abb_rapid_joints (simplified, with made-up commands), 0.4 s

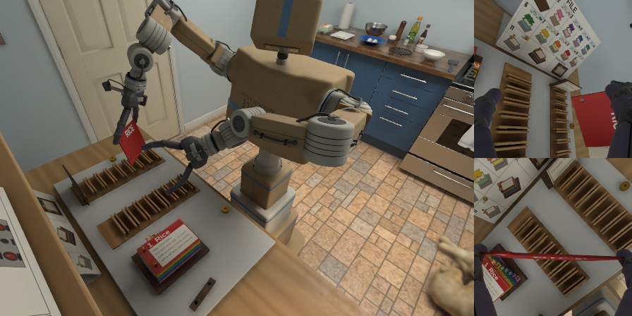R joints 136 17 -120 88 -72 21 -67, 505 -226 298, 39 -8 -92, -68 -70 -22, 126, tips 0 -84 140, 0 83 140. L joints 109 15 -103 109 -40 -41 -72, 517 -25 276, 75 -50 -42, 1 -63 77, 126, tips 0 71 146, 0 -71 147. Torso joints 550. Base. Camera 743 479 786, -55 -50 -67, -70 72 4
T_ROB_R: MoveAbsJ [136.1,17.3,-120.3,87.9,-72.2,20.5,-66.6], v10, fine, tool0;
T_ROB_R: g_MoveTo 126.1;
T_ROB_R: Set_thumb [0.0,-84.4,140.0];
T_ROB_R: Set_index [0.0,82.8,140.5];
T_ROB_L: MoveAbsJ [109.0,15.4,-102.6,109.3,-39.8,-41.2,-71.8], v10, fine, tool0;
T_ROB_L: g_MoveTo 125.7;
T_ROB_L: Set_thumb [0.0,71.4,146.4];
T_ROB_L: Set_index [0.0,-70.9,146.7];
Set_torso [550.2];
Set_base [0.0,0.0,0.0];

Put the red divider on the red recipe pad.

T_ROB_R: MoveAbsJ [135.7,2.9,-124.4,69.0,-72.9,36.3,-52.9], v200, fine, tool0;
T_ROB_R: Set_thumb [0.0,-78.4,143.1];
T_ROB_R: Set_index [0.0,74.4,144.8];
T_ROB_L: MoveAbsJ [102.0,1.2,-101.3,107.1,-35.5,-62.6,-64.7], v300, fine, tool0;
T_ROB_L: g_MoveTo 126.1;
T_ROB_L: Set_index [0.0,-71.4,146.8];
Set_torso [549.4];
Set_base [0.0,0.2,0.0];
